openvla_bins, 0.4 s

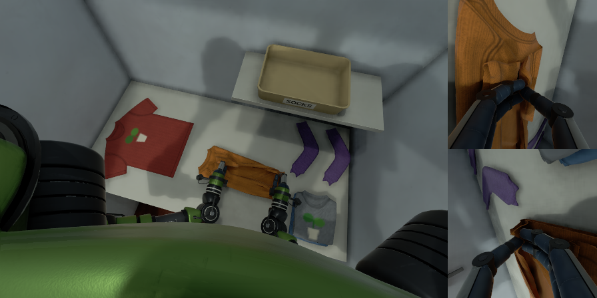R 249 124 876, 21 -49 85, -26 81 53, 0, tips 0 -7 146, 12 4 146, -12 5 147. L -4 79 889, 20 -42 88, 17 -87 -46, 0, tips 0 6 145, 12 -5 147, -12 -4 146. Base. Camera 891, 0 -40 -92

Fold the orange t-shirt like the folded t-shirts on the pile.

127 128 126 128 128 128 0 128 102 141 128 151 136 128 150 137 127 128 126 128 128 128 0 128 153 140 128 104 137 128 105 137 128 128 128
